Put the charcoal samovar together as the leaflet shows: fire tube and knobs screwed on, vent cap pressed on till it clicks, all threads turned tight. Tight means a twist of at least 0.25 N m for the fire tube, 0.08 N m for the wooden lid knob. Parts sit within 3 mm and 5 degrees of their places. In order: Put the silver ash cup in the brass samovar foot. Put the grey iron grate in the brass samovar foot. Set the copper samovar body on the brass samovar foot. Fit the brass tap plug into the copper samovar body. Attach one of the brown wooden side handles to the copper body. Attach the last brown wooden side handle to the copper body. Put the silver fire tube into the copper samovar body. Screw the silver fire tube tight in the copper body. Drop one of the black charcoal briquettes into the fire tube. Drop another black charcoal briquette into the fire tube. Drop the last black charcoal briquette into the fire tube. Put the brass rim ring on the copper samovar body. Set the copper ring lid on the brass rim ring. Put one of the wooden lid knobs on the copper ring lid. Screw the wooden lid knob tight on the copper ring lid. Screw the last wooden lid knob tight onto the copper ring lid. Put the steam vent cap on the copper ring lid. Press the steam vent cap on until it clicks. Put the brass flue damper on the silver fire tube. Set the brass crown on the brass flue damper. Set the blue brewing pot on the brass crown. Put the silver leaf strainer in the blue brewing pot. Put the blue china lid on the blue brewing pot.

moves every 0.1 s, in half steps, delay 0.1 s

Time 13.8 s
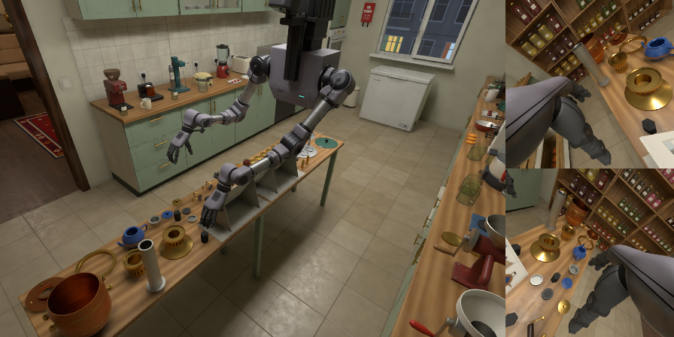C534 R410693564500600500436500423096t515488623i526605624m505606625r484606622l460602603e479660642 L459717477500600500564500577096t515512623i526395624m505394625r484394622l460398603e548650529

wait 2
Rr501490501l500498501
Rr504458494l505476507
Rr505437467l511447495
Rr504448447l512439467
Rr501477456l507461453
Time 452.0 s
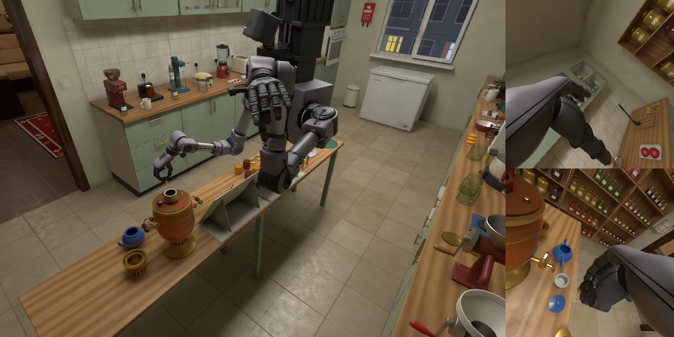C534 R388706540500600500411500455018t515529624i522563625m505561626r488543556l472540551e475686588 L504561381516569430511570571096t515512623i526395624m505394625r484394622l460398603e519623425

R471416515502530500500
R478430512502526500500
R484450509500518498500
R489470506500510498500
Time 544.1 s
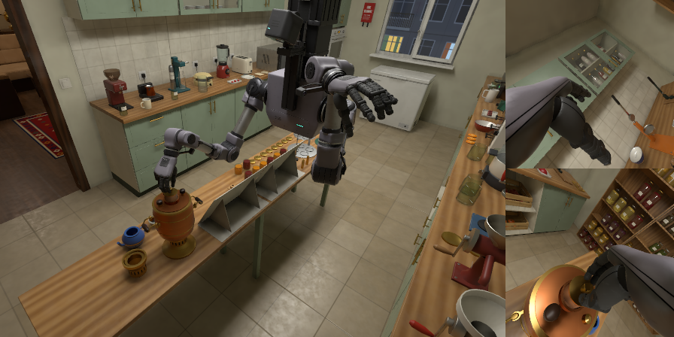C534 R413682486497600499473498404026t515526624i522567625m505567625r489540565l473538559e471676554 L560561390534569436492570571096t515512623i526395624m505394625r484394622l460398603e563623436

R490460525500492500500t500495500i500505500m500505500
R489464529500490500500
R491476529500492500500
R492486523498494500500
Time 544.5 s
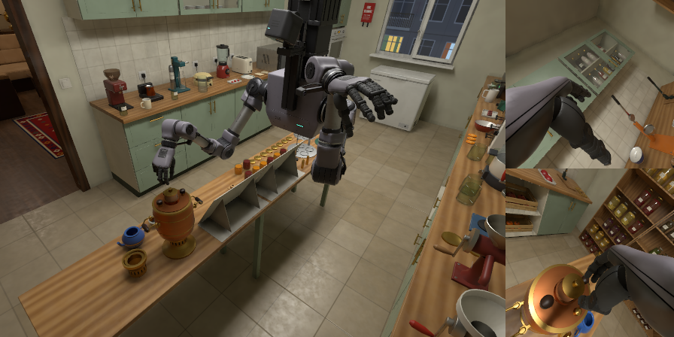C534 R411675492497600498478498402036t515522624i523572625m505572626r489540566l473538559e464674559 L560561391534569436492569572096t515512623i526395624m505394625r484394622l460398603e563623436

hold
R500498502
hold
hold
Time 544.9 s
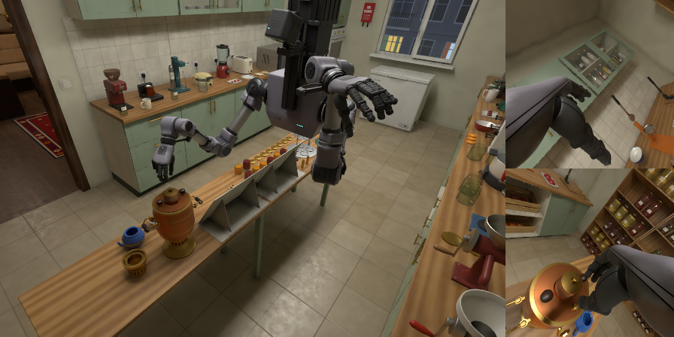C534 R411674493497600497480497402036t515521624i523572625m505572626r489540566l473538559e463674562 L560561391534569436492570571096t515512623i526395624m505394625r484394622l460398603e563623436

B500499501
B502493507
B506483518
B511471531
B514461543
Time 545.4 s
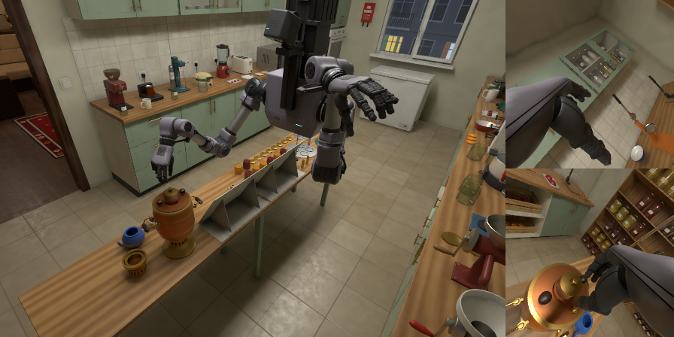C534 R409674489497600497483497401036t515521624i523572625m505572626r489540566l473538559e456674559 L562561393537569438490570571096t515512623i526395624m505394625r484394622l460398603e563623439

B517453552
B520447558
B523442564
R496498499500500500500 B524440566
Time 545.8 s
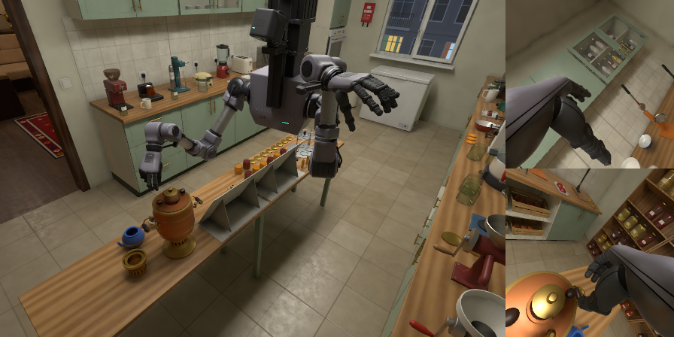C534 R400674473497600497500497400036t515521624i523572625m505572626r489540566l473538559e434674548 L567561402546569444478569569096t515512623i526395624m505394625r484394622l460398603e560623449

B524440566
B522443563
B520448558
B517454551
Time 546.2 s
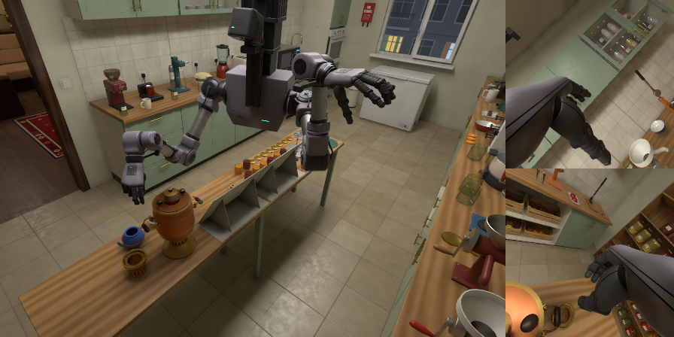C534 R393674451498600497519497402036t515521624i523572625m505572626r489540566l473538559e413674532 L571561414556569454465569563096t515512623i526395624m505394625r484394622l460398603e555623459

B514463541
B510473530
B506484518
hold
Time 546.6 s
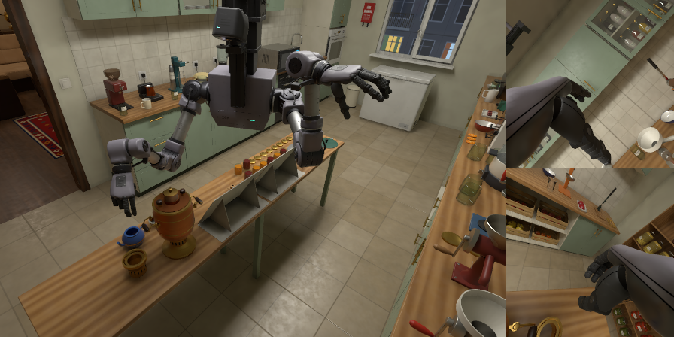C534 R391674438498600497530497405036t515521624i523572625m505572626r489540566l473538559e403674522 L572561421561569461458570559096t515512623i526395624m505394625r484394622l460398603e552623463

hold
R499512504500498500500 B500500500
R491524507
R484544511500496500500
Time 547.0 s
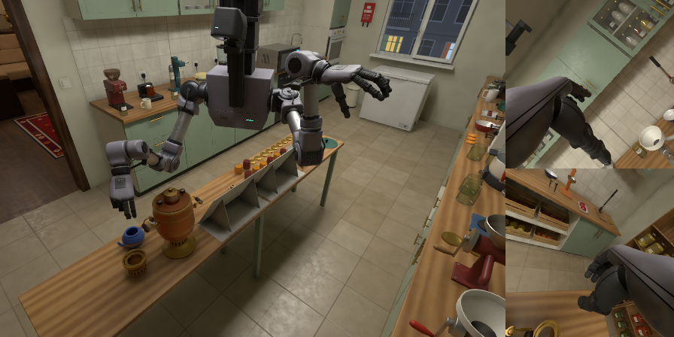C534 R391676437499600497532497405036t515521624i523572625m505572626r489540566l473538559e402675524 L572561422561569462458570558096t515512623i526395624m505394625r484394622l460398603e552623463

R481566517500492498500
R474584524500490498500
R469592525498490498500
R471594525498488498500
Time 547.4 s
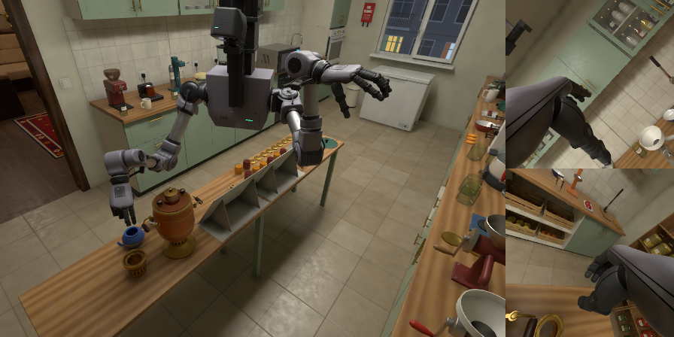C534 R386691441500600497537497407036t515521624i523572625m505572626r489540566l473538559e396678536 L572561422561569462458569558096t515512623i526395624m505394625r484394622l460398603e552623463

R471596525498488500500
R469598525498490500500
R469598527500490500500
R469594525500488500500
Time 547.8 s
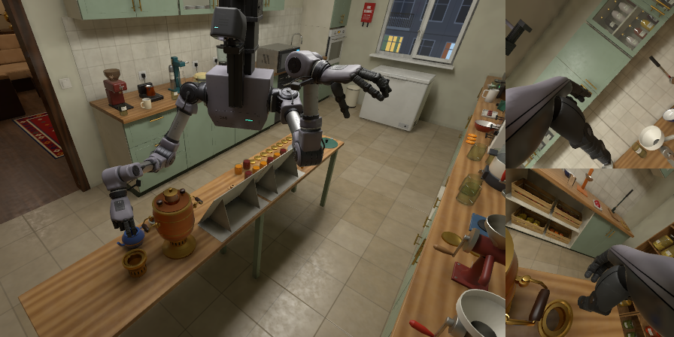C534 R380712447501600496545496411036t515521624i523572625m505572626r489540566l473538559e392679545 L572561422561569462458569558096t515512623i526395624m505394625r484394622l460398603e552623463

R469596525498488498500
R469596527498490498500
R469592525500490500500
R474584522500490500500
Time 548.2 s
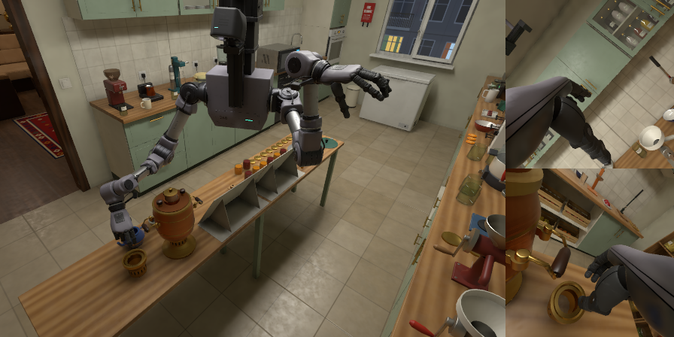C534 R373734453503600496553496415036t515521624i523572625m505572626r489540566l473538559e390679546 L572561422561569462458569558096t515512623i526395624m505394625r484394622l460398603e552623463

R479572519498492500500
R483552515498494500500
R488530508
R495514503
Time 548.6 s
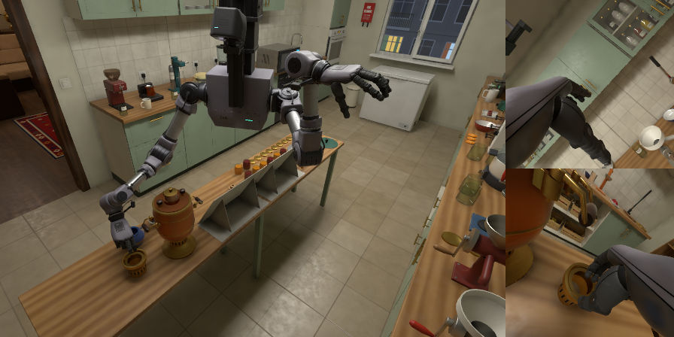C534 R368747456504600496557494418036t515521624i523572625m505572626r489540566l473538559e389677543 L572561422561569462458570558096t515512623i526395624m505394625r484394622l460398603e552623463

hold
hold
hold
hold
hold
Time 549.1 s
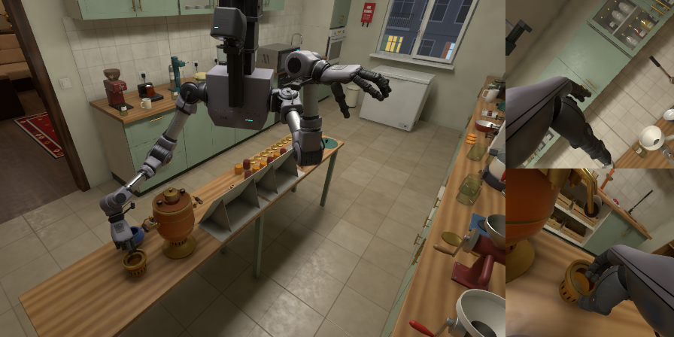C534 R368748457503600496557495418036t515521624i523572625m505572626r489540566l473538559e389678543 L572561422561569462458570558096t515512623i526395624m505394625r484394622l460398603e552623463

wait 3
R498506500
R498512498
R500522498500498500500
R500530498
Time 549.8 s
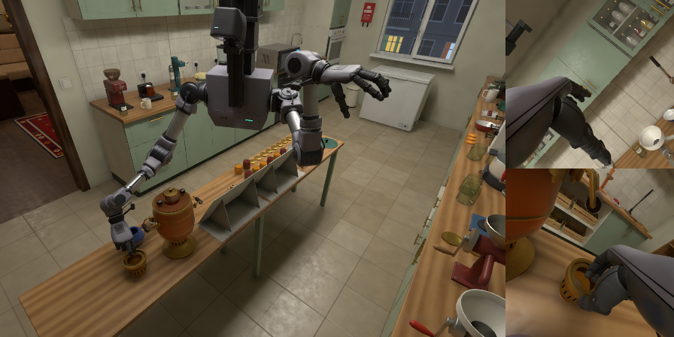C534 R368751456503600496558495418036t515521624i523572625m505572626r489540566l473538559e390677541 L572561422561569462458570558096t515512623i526395624m505394625r484394622l460398603e552623463

R498534500
R498532500
R498524500
R500516500t500503500i500499500m500498500
